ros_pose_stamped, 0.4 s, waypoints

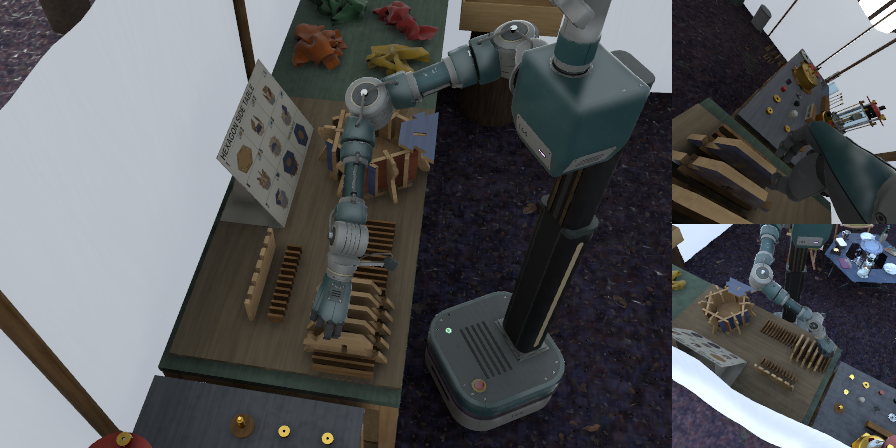R 611 106 950, 18 -10 -98, 50 86 1, 21, tips 15 29 124, 24 65 126, 6 65 125, -10 40 66, -21 40 59. Base. Camera 802 784 2191, -19 -60 -78, -94 35 -4
pose: {position: {x: 0.6111, y: 0.1062, z: 0.9502}, orientation: {x: 0.260, y: 0.960, z: -0.023, w: 0.100}}
gripper: {position: 0.0211}
thumb: {thumb_x: 0.0148, thumb_y: 0.0288, thumb_z: 0.1242}
index: {index_x: 0.0238, index_y: 0.0650, index_z: 0.1256}
middle: {middle_x: 0.0064, middle_y: 0.0648, middle_z: 0.1255}
ring: {ring_x: -0.0098, ring_y: 0.0401, ring_z: 0.0658}
little: {little_x: -0.0213, little_y: 0.0396, little_z: 0.0594}
base: {forward: 0.0000, left: 0.0000, turn_left: 0.000}

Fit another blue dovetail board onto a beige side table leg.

pose: {position: {x: 0.6132, y: 0.1073, z: 0.9206}, orientation: {x: 0.261, y: 0.960, z: -0.018, w: 0.100}}
thumb: {thumb_x: 0.0149, thumb_y: 0.0285, thumb_z: 0.1242}
index: {index_x: 0.0238, index_y: 0.0642, index_z: 0.1251}
middle: {middle_x: 0.0064, middle_y: 0.0640, middle_z: 0.1250}
ring: {ring_x: -0.0099, ring_y: 0.0403, ring_z: 0.0656}
little: {little_x: -0.0210, little_y: 0.0396, little_z: 0.0594}
